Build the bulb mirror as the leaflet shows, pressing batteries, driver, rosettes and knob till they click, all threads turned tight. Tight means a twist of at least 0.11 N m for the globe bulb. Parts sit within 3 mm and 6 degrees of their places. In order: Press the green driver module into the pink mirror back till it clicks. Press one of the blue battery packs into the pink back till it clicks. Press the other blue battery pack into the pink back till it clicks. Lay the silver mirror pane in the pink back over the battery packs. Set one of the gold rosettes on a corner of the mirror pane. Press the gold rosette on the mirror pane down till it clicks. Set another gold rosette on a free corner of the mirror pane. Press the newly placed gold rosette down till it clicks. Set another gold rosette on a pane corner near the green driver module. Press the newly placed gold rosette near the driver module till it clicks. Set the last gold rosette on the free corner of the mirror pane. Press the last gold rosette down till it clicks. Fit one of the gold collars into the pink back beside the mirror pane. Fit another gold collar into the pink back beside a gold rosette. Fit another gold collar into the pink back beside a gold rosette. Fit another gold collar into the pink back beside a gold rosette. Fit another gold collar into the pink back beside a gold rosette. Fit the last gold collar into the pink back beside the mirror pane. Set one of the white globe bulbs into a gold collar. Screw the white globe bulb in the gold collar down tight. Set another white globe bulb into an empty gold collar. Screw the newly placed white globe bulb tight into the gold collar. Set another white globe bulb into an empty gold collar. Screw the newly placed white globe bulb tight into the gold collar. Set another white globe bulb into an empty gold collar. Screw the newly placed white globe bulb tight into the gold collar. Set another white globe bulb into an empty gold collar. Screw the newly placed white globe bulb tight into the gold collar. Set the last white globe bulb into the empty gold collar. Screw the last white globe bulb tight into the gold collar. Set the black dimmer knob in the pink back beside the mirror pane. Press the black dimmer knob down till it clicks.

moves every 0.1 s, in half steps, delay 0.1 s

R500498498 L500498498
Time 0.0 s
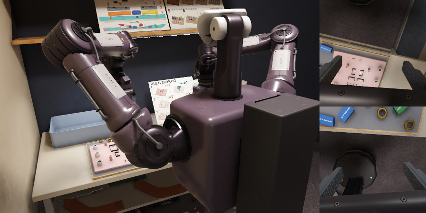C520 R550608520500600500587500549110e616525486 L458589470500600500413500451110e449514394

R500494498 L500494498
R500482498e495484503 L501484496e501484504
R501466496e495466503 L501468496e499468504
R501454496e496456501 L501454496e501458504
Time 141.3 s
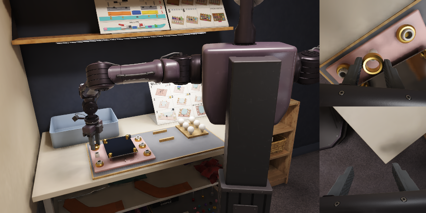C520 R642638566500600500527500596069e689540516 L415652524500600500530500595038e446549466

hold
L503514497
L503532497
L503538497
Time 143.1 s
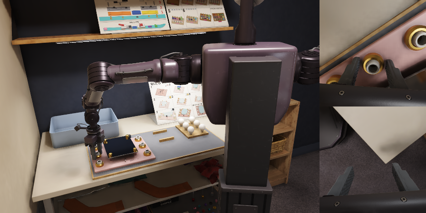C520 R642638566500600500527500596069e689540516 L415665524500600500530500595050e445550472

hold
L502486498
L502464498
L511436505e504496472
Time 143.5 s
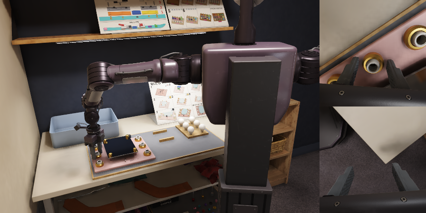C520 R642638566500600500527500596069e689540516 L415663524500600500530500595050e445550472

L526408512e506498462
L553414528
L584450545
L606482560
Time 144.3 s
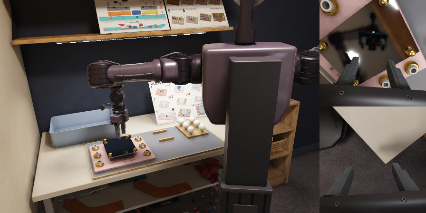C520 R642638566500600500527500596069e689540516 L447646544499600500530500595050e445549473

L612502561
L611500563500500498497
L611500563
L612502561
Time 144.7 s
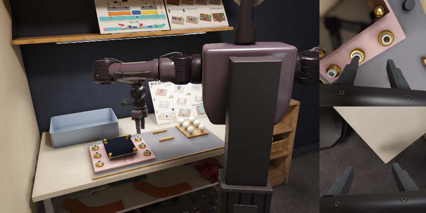C520 R642638566500600500527500596069e689540516 L472646558500600500530500595050e445550492

L612502561e534498616
L612500561e546494617
L611500563
L612502561
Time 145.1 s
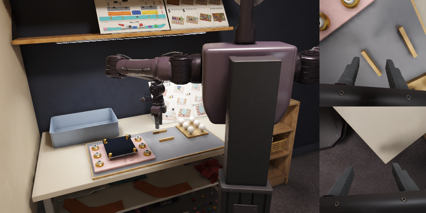C520 R642639566500600500527500596069e689540516 L497647572500600500530500595047e452550516

L612500561
L612500561
L610502561
L595502551
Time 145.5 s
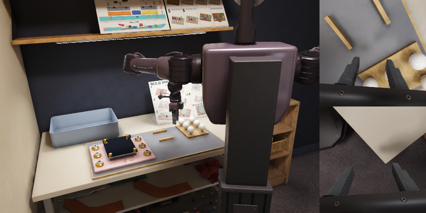C520 R642638566500600500527500596069e689540516 L521648587500600500530500595047e468552538

L568498535
L537498518
L513498505
Le509496506
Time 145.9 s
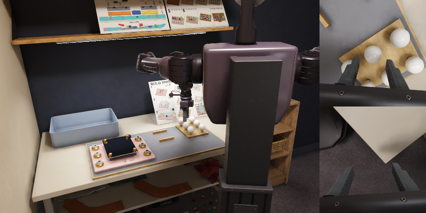C520 R643639566500600500527500596069e689540515 L534648594500600500530500595047e482553548

hold
hold
hold
hold
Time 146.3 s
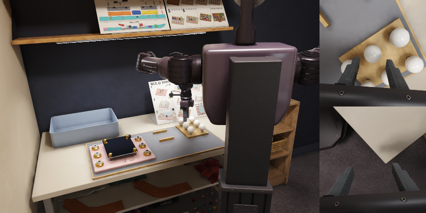C520 R642638566500600500527500596069e689541515 L534648594500600500530500595047e482553548

L498500498
L497500497
hold
hold
hold
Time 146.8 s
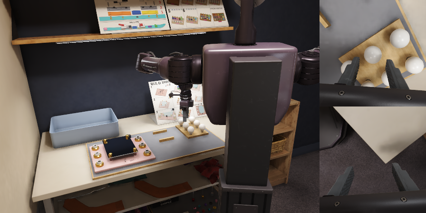C520 R642638566500600500527500596069e689541515 L534648594500600500530500595047e482553548

L500520498
L500542498
L498548498
L498542498
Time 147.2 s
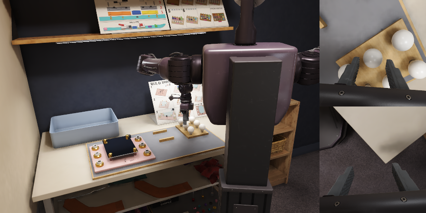C520 R642638566500600500527500596069e689541515 L534654594500600500530500595047e483555549

L500528498
L500510498502500500497
hold
L498500498
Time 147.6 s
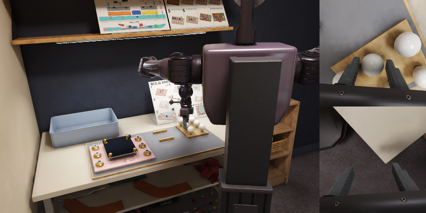C520 R642638566500600500527500596069e689541515 L534660594500600500530500595047e484558549

L498500498500500500496
hold
L500498498500500500497
hold
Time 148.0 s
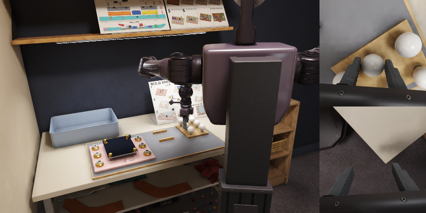C520 R642638566500600500527500596069e689541515 L534660594500600500530500595040e484558549

L500498498500500500497
L498498498
L498498498500500500497
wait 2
L500494498
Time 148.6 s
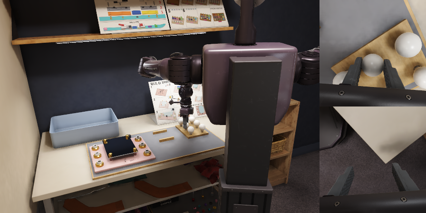C520 R642638566500600500527500596069e689541515 L534660594500600500530500595038e484558549

L500476498
L497454495500498500500
L488424489500490500500e478462489
L474404478500478500500e467436485
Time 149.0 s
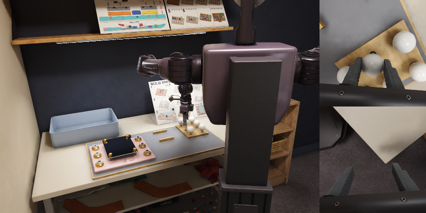C520 R642638566500600500527500596069e689541515 L533653594500600500528500596038e483556548

Re497500503 L445426453500452500500e445440463
L415466430498426500500e423472440
L402488421498416500500
L399498419500412500500
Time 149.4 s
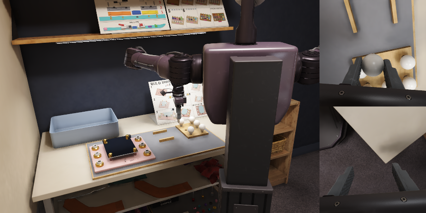C520 R643638566500600500527500596069e689540515 L520639583500600500486500599038e470545539

L401502419500412500500
L403500419500414500500
L403498419498412500500
L405498420498412500500
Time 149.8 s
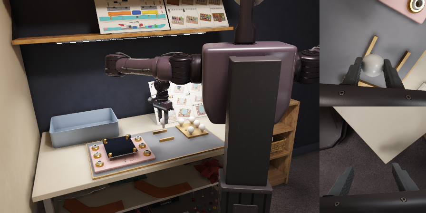C520 R642638566500600500527500596069e689540516 L497640565500600501427500569038e452548516

L403500419500414500500
L403500419500414502500
L405498420498414500500
L404500422500414500500e501488392
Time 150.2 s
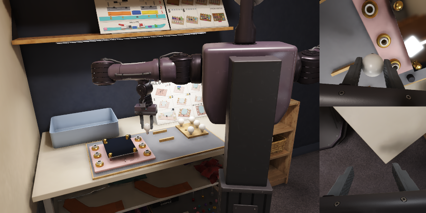C520 R642638566500600500527500596069e689540516 L476640547500600500400500508038e445550487

Re498498502 L405500420500414500500e511464402
L403498419500414500500e519460414
Re497508503 L402496421500414502500e522476417
L404496422500414502500e524486425
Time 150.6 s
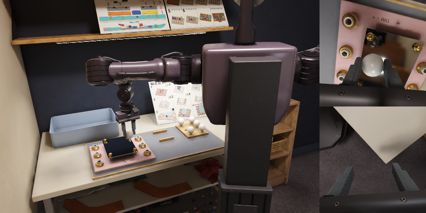C520 R642638566500600500527500596069e688539516 L454640530500600500417500444038e447544463

L405500420500414500500e525496440
L404500422500414500500e524500448
L408502425500418500500e519504461
L417508431500424500500e514508472
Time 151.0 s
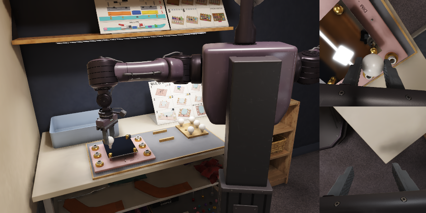C520 R642638566500600500527500596069e689540516 L432640512500600500469500405038e453543448

L447524454500452502500
L478532479500480502500
L495520495500494502500
L500506498
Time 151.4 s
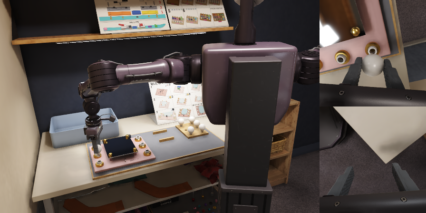C520 R642638566500600500527500596069e689540516 L422645504500600500501500400038e455545445

hold
hold
hold
hold
L502498498
